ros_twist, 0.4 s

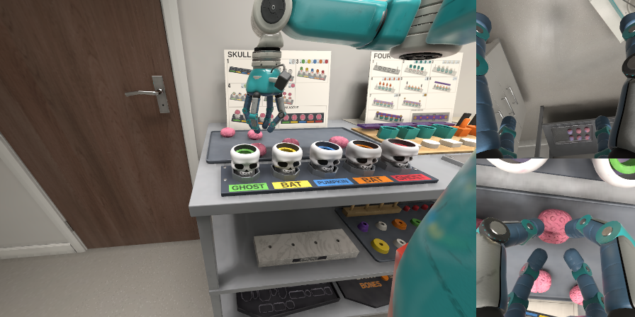R 397 -361 95, 0 0 -100, 96 28 0, 30, tips 0 -23 123, 20 0 123, 0 21 123, -21 0 123. L 396 370 265, 0 0 -100, 0 -100 0, 126, tips 0 73 123, 73 0 123, 0 -73 123, -73 0 123. Base. Head -41 29. Camera 145 -60 214, 66 -58 -48, -66 -75 0

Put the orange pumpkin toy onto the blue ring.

right_twist: {linear: {x: 0.081, y: 0.055, z: -0.073}, angular: {x: 0.02, y: 0.01, z: 0.07}}
right_gripper: {position: 0.028}
right_thumb: {thumb_x: 0.000, thumb_y: 0.005, thumb_z: -0.002}
right_index: {index_x: -0.001, index_y: 0.000, index_z: 0.000}
right_middle: {middle_x: 0.000, middle_y: -0.001, middle_z: 0.000}
right_ring: {ring_x: 0.001, ring_y: 0.000, ring_z: 0.000}
left_twist: {linear: {x: 0.000, y: 0.000, z: 0.000}, angular: {x: 0.00, y: 0.00, z: 0.00}}
left_gripper: {position: 0.126}
left_thumb: {thumb_x: 0.000, thumb_y: 0.000, thumb_z: 0.000}
left_index: {index_x: 0.000, index_y: 0.000, index_z: 0.000}
left_middle: {middle_x: 0.000, middle_y: 0.000, middle_z: 0.000}
left_ring: {ring_x: 0.000, ring_y: 0.000, ring_z: 0.000}
cmd_vel: {linear: {x: 0.000, y: 0.000}, angular: {z: 0.000}}
head: {pan: 0.00, tilt: 0.00}
